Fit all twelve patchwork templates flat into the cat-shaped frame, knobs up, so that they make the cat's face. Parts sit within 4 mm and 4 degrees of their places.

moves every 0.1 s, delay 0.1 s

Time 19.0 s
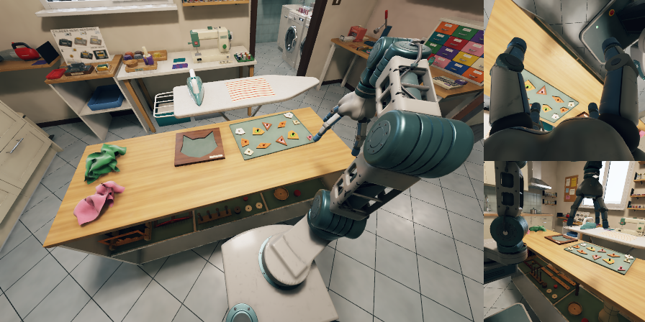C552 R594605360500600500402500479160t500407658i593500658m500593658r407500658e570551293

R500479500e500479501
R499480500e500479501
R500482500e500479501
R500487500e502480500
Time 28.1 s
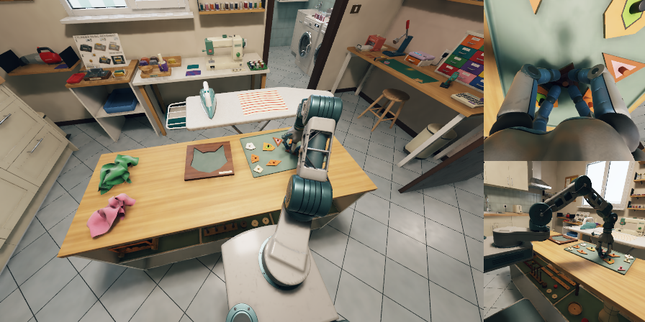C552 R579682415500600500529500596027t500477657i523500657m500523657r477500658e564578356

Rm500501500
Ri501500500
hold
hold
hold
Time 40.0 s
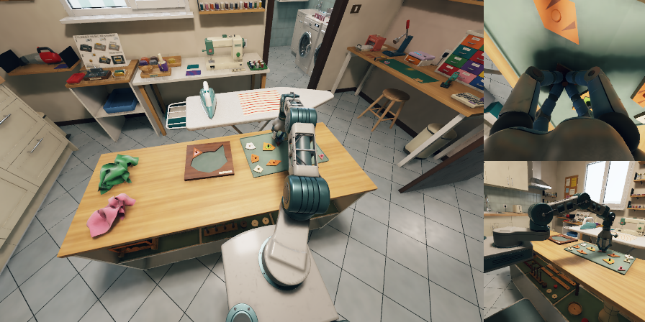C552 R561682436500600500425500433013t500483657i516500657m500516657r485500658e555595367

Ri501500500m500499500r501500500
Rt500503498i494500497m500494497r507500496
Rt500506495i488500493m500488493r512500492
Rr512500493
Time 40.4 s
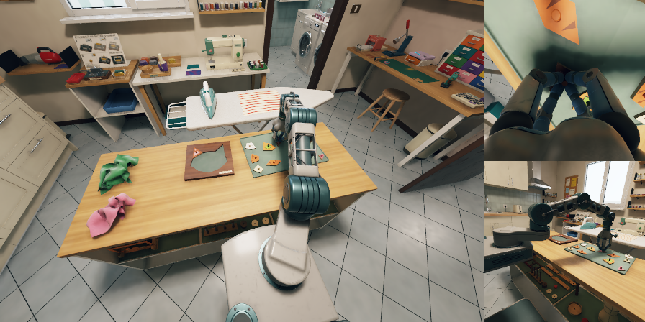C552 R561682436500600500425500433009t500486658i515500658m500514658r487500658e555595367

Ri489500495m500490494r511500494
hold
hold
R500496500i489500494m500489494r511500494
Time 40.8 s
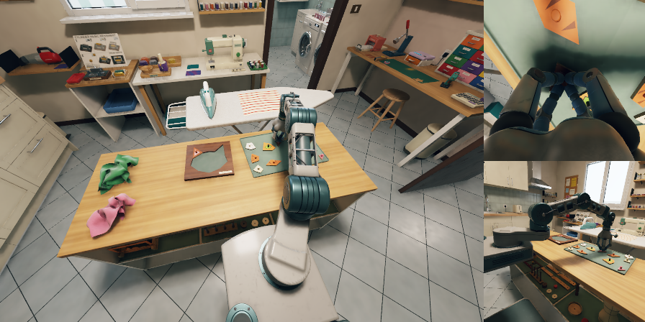C552 R561682436500600500425500433007t500486656i514500657m500513657r488500657e555595367

R499491500
R497481499500503500500t500506497i488500494r512500494
R494474498500506500500m500488494
R485476496500515500500i488500494
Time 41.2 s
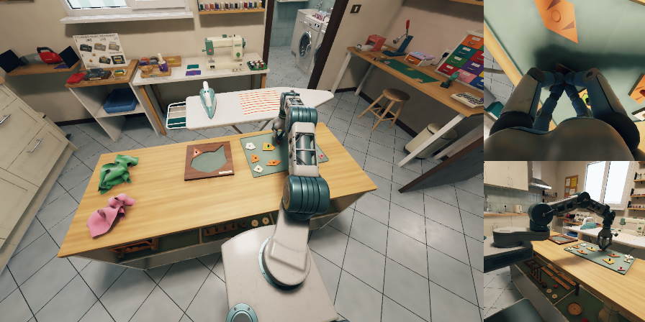C552 R561679435500600500425500434007t500486656i514500657m500513657r488500657e555593366

R476484494499524500500r513500493
R467492492499532500500t500507497i487500493m500487493r514500493
R464497491500536500500t500508496i485500492m500486492r515500492
R462499490500538500500
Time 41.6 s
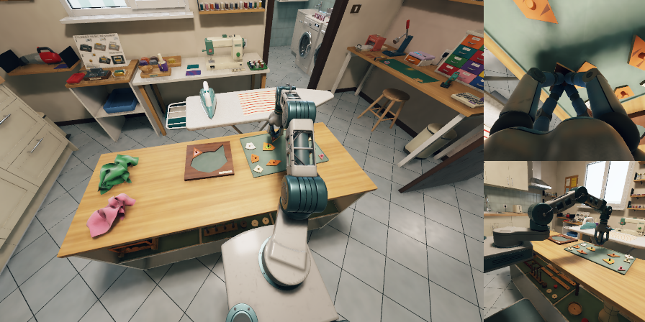C552 R551671433500600500408500462007t500486656i514500657m500512657r488500657e549586364

R462500490500539500500
R462500490500539501500
R462500490500539501500
R462500490499539500500
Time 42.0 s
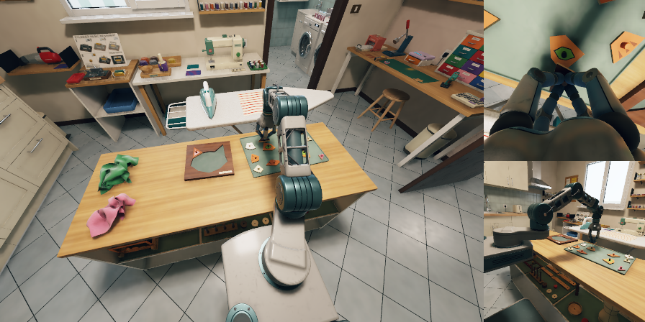C552 R535671429500600500401500517007t500487656i514500657m500512657r488500657e540580361

R461500490499539500500
R461500490500539500500
R462499490500539501500
R462499490500539501500
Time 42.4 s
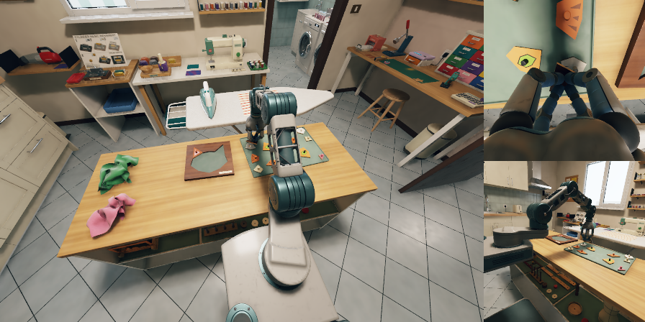C552 R519671425500600500427500568007t500487656i514500657m500512657r488500657e530577360

R462500490499539500500
R462500490499539500500
R462500491500539500500
R462500491500539500500e479499495
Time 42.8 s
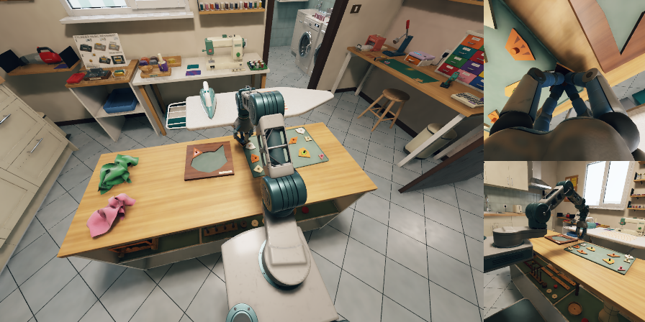C552 R503671421500600499475501597007t500487656i514500657m500512657r488500657e519575358

R462500490500539500500e479500495
R462500490500539500500
R462499490500539500500
R463500491500538500500
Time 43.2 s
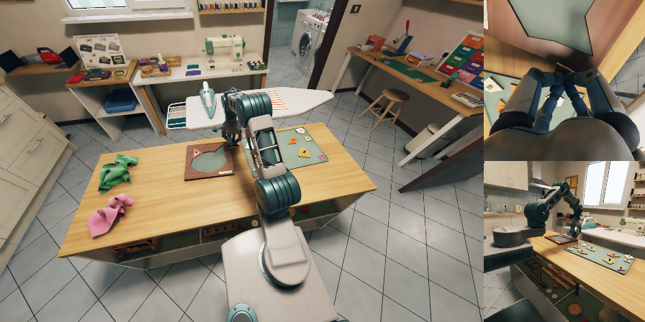C552 R486671417500600499532501595007t500487656i514500657m500512657r488500657e509576356

R466501491500535500500
R474505493501527500500
R482508495501518501500
R492511498500509501500
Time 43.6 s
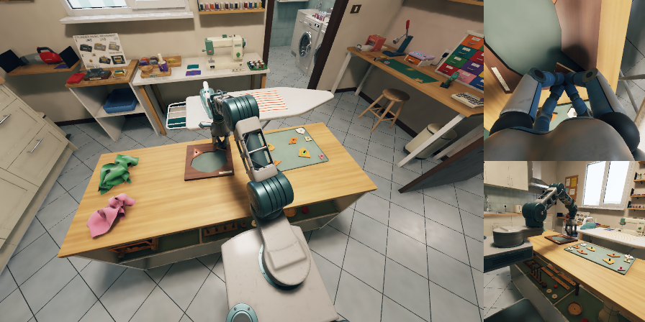C552 R472672413500600500573500569007t500487656i514500657m500512657r488500657e500577354

R497511500500503500500
R499509500500501500500
hold
R501501500
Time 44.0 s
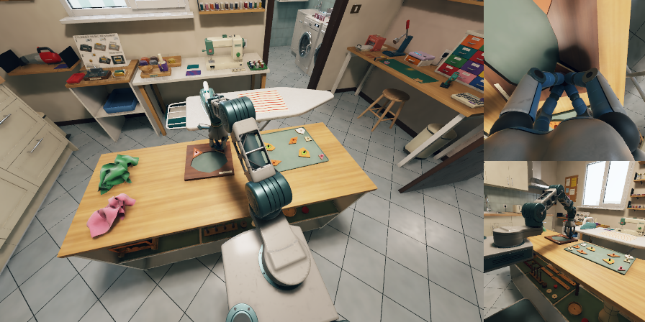C552 R470676413500600500579500562007t500487656i514500657m500512657r488500657e498579354

hold
R500500500
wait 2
R500501500500501500500
R500503500
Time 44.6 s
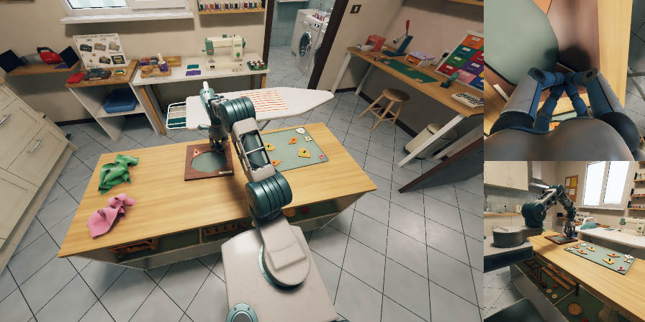C552 R470676413500600500579500562007t500487656i514500657m500512657r488500657e498579355

R500505500501501499500
R500505500
R500505499
R501505499
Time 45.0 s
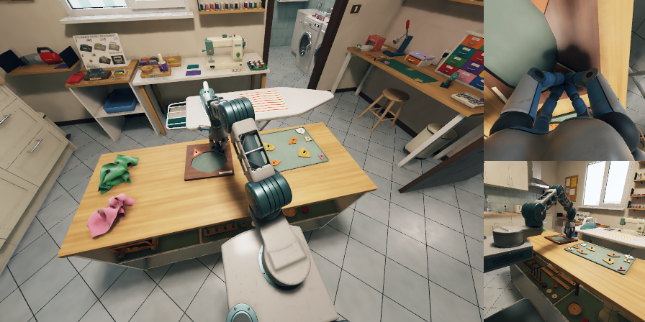C552 R470678413501600501579499561007t500487656i514500657m500512657r488500657e497580355

R501505501
R501503504
R501502505
R501501504
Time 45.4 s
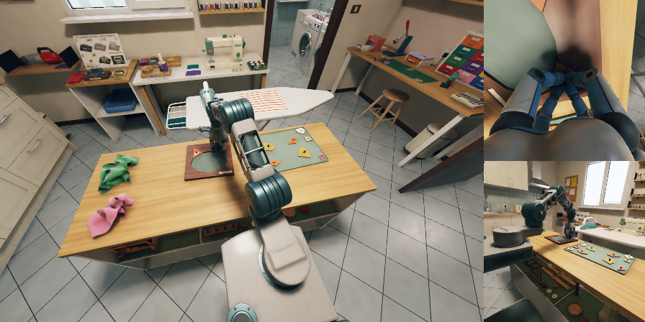C552 R470680413501600500579499561007t500487656i514500657m500512657r488500657e497581355

R500501501
R500501501
hold
hold
Rt500504498i491500495m501491496r509500495
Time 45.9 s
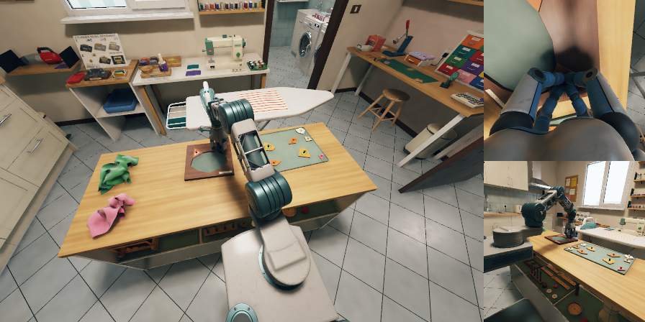C552 R470680414501600500579499561008t500486656i514500657m500513657r487500657e497582356

Rt500501499i498500499m500499499r502500499
Rt500498500i502500500m500502500r498500500
Rt500496500i504500500m500504500r496500500
Rt500496500i505500500m500504500r496500500
hold
Rt500499500i502500500r497500500
hold
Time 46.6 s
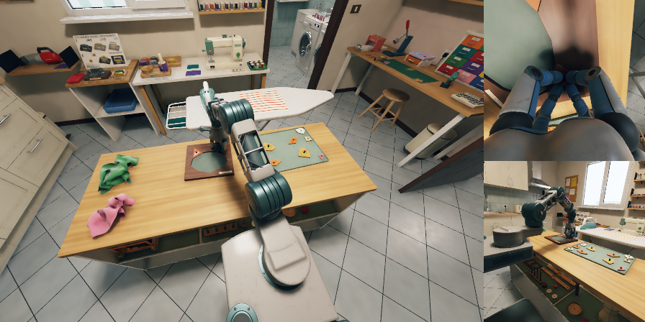C552 R470680414501600501579499561016t500482656i518500657m500517657r484500657e497582356

R500499499r499500500
R500495499
R502488500i501500500m500502500r498500500
R506480501499499500500t500499501r497500500
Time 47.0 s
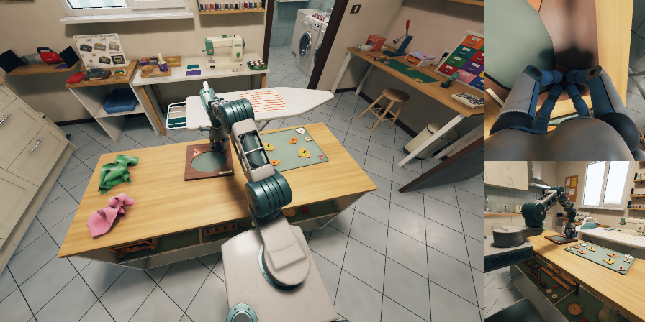C552 R470679414501600501579499561017t500482656i519500657m500517657r482500657e497581356

R516477503499496500500m500503500
R533483507500492500500t500498501
R550492510500489500500
R561497512500486500500i501500500
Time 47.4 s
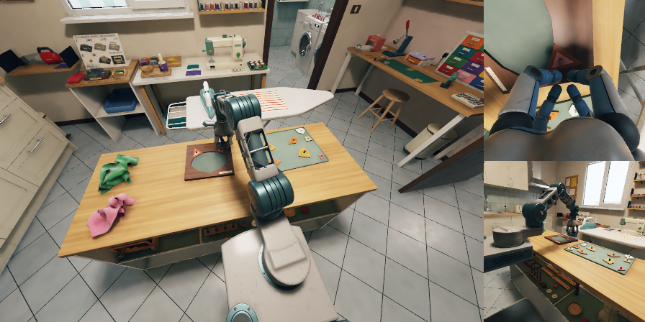C552 R480671416501600501574499567021t500480657i520500657m500520657r480500657e503577355

R566499513500484500500
R568500513500483500500
R569500514500483500500
R569500514500483500500
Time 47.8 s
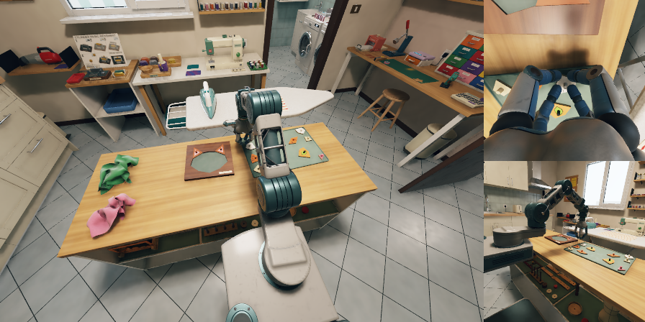C552 R508671421500600501556499583022t500479658i521500657m500521657r479500657e518574357

R569500513500484500500
R569500513500484500500
R568500513500483499500
R568500514500483499500
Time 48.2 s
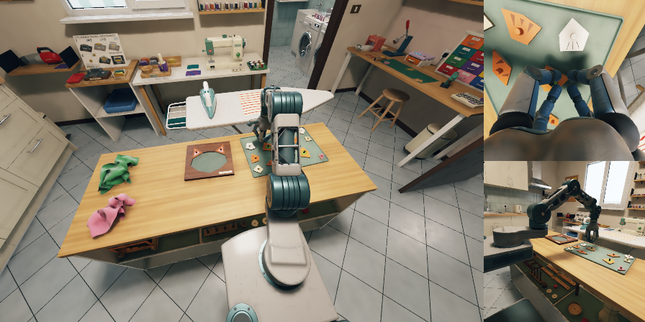C552 R537671427499600501535500594022t500479658i521500657m500521657r479500657e535576360

R568500513500484500500
R569500513500484500500
R567502513501484500500
R561505513501485500500
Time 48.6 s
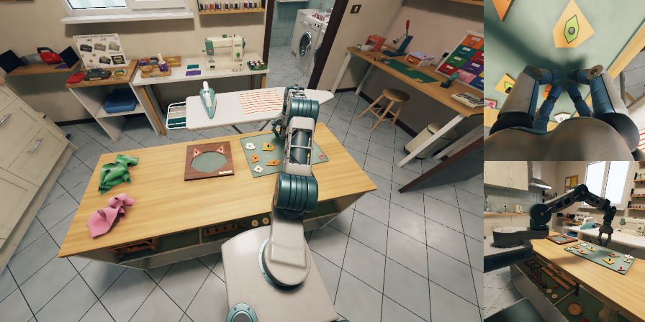C552 R563671432499600500514500599022t500479658i521500657m500521657r479500657e552584364

R552510511500487499500
R535516507500491499500
R518519504501495500500
R507518503
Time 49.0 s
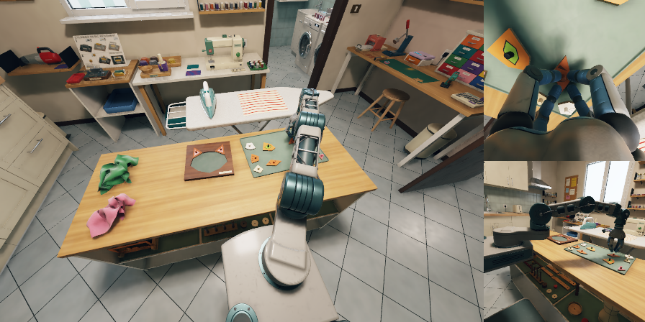C552 R585676436499600500494500600022t500479658i521500657m500521657r479500657e565600367

R502515502
R499510501
R499504500
hold
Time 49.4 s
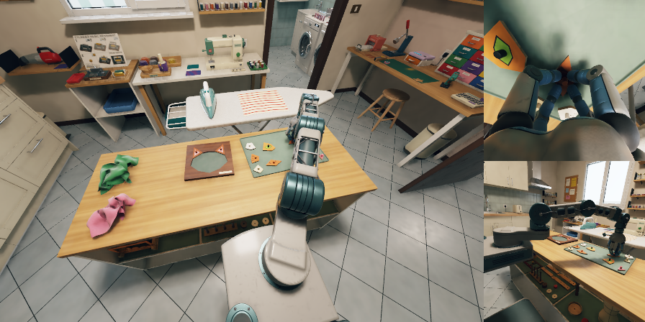C552 R586681436499600501494499600022t500479658i521500657m500521657r479500657e566605367

hold
R500501501
R499502501t500505500i496500500m500496500r505500500
hold
Rt500505500i496500500m500496500r505500500
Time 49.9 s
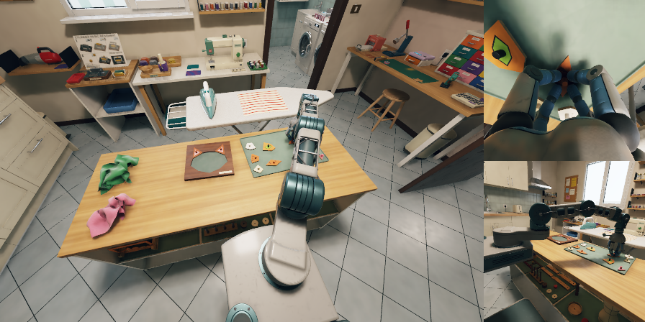C552 R586682437499600501494499600021t500480658i520500657m500520657r480500657e566605368

R500500500t500505500i496500500m500496500r505500500
Rt500505500i496500500m500496500r505500500
Rt500505500i496500500m500496500r505500500
Rt500500499i496500500m500501500r500500499
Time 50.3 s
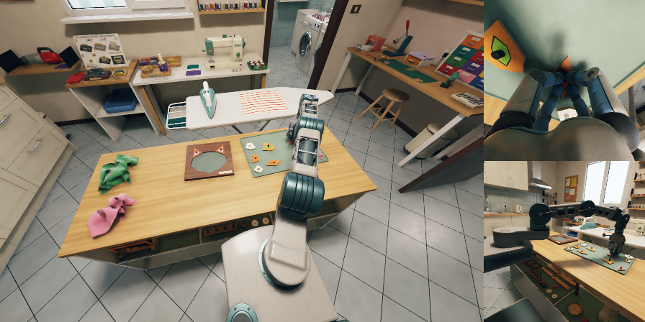C552 R586682437499600501494499600010t500487658i515500657m500516657r485500658e566605368

Rt500503498i498500499m500497498r504500498
Rt500507496i493500496m500491495r510500495
Rt500510495i488500493m500485493r515500492
Rt500508496i490500494m500488494r512500494
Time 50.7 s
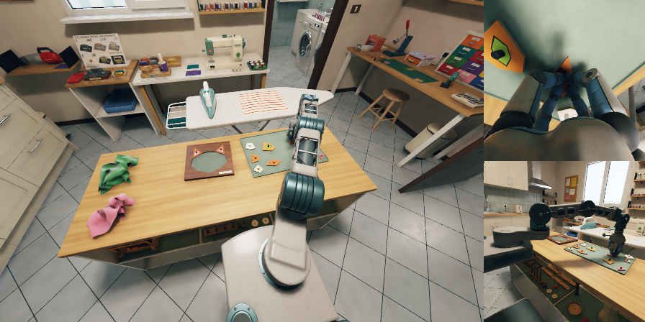C552 R586682437499600501494499600008t500488657i514500657m500515657r487500657e566605368

Rt500507497m500489495
R500500500i491500495
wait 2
R500496500
R499491500
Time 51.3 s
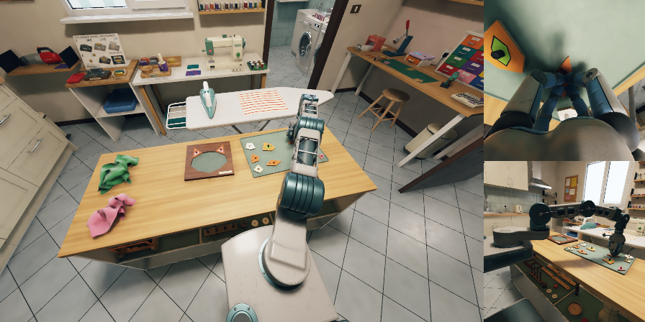C552 R586682437499600501494499600007t500488657i513500657m500514657r487500657e566605368

R496482499500501500500
R490475497500503500500
R476476492500508500500
R462483486500514500500
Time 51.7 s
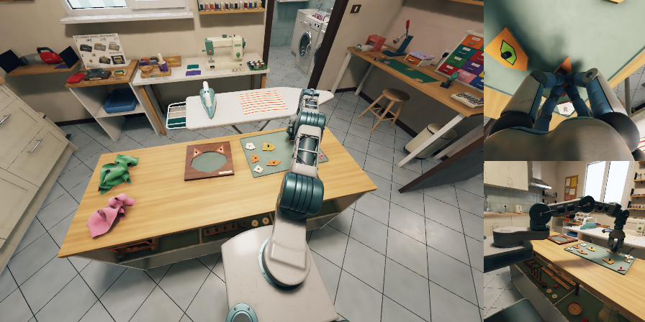C552 R583674436499600502497498600007t500488657i513500657m500514657r487500657e565600367

R448491482499518500500t500508496i489500495m500487494r512500494
R440496479499520500500t500509496i488500494m500486493r514500493e467462486
R436499478499522500500t500510495i486500493m500485492r515500492
R437500477500522500500
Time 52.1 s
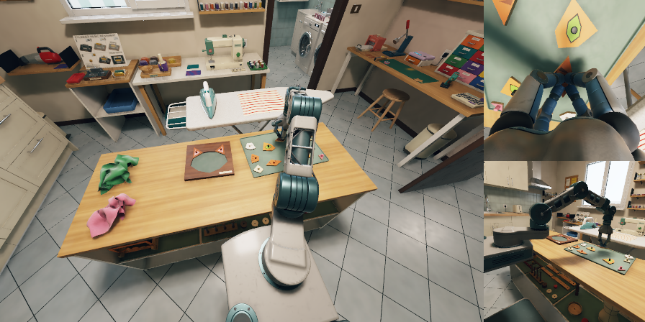C552 R561671428500600501524499597007t500488657i513500657m500514657r487500657e553581362

R437500478500522500500i486500492
R436500478499522500500
R436500478499522501500
R436500478500522501500
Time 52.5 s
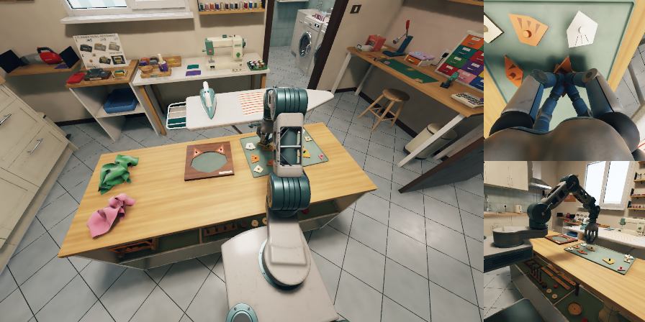C552 R534671419501600501554498584006t500489657i513500657m500514657r487500657e537571356

R437500478500522500500
R437500478500522500500
R437500478499522501500
R437499478499522501500
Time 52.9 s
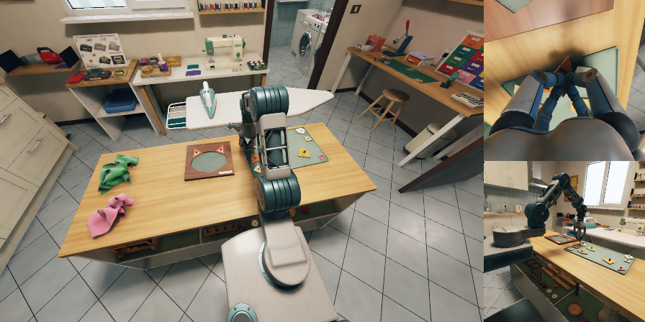C552 R507671410501600501578498563006t500489657i513500657m500514657r487500657e521567350

R437499479500522500500
R436500479500521500500
R436500478500521501500
R437500479500522501500
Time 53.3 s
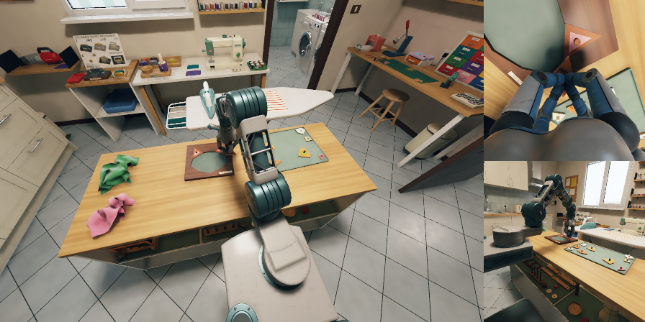C552 R483671402501600501592499539006t500489657i513500657m500514657r487500657e505566346

R437500478500522500500
R437500478500522500500
R439500479500521500500
R444502481500520500500
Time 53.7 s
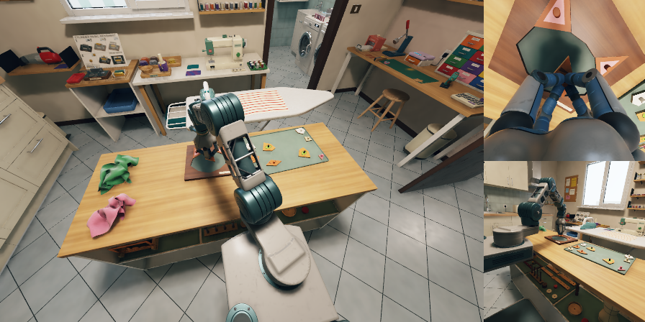C552 R453671392501600500600499504006t500489657i513500657m500514657r487500657e489569340

R457505486501515501500
R471508490501510501500
R487510495500505501500
R495511499t500508496i489501494m499486493r513501493
